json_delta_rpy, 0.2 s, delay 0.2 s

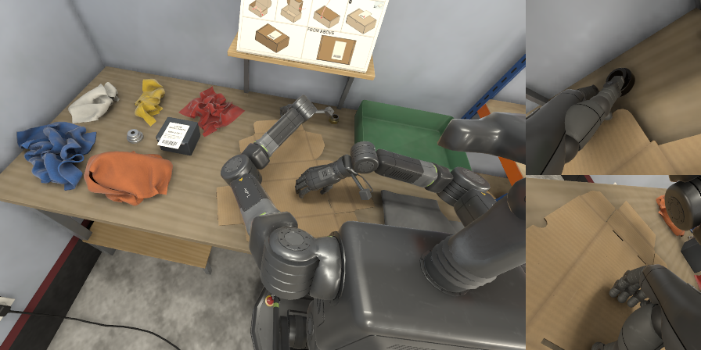R 365 116 18, 12 2 -99, -27 96 -1, 62, tips 15 8 124, 21 85 125, 4 86 125, -12 86 122, -27 88 109. L 681 194 17, 5 1 -100, -99 -16 -5, 0, tips 64 -96 80, 23 -80 105, 5 -89 112, -13 -79 106, -32 -69 91. Base. Camera -66 286 734, 56 1 -83, 11 -99 6

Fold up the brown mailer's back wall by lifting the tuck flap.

{"right": {"grip": 0.70}, "left": {"position": {"x": -3.7, "y": -1.2, "z": 16.0}, "rotation": {"roll": 0.3, "pitch": -2.3, "yaw": 0.0}, "middle": {"middle_x": 0.4, "middle_y": 1.0, "middle_z": 0.0}}}
